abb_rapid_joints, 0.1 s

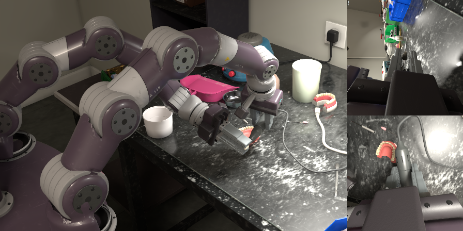R joints 2 40 13 69 18 44 -34, 618 -165 100, 26 20 -94, 36 -93 -10, 26. L joints -23 50 15 84 -71 -59 -58, 515 -195 92, 16 -94 -30, -8 29 -95, 17. Torso joints 594. Camera -198 -897 835, 49 68 -54, 77 -63 -9
T_ROB_R: MoveAbsJ [2.3,40.1,12.7,69.2,17.6,44.3,-33.6], vmax, fine, tool0;
T_ROB_R: g_MoveTo 26.2;
T_ROB_L: MoveAbsJ [-22.6,50.5,14.6,83.8,-70.6,-58.7,-57.6], vmax, fine, tool0;
T_ROB_L: g_MoveTo 17.3;
Set_torso [594.3];

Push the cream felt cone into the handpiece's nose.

T_ROB_R: MoveAbsJ [2.3,39.9,12.7,69.3,17.6,44.3,-33.6], vmax, fine, tool0;
T_ROB_R: g_MoveTo 0.1;
T_ROB_L: MoveAbsJ [-24.1,49.2,15.6,85.3,-68.4,-58.4,-59.4], vmax, fine, tool0;
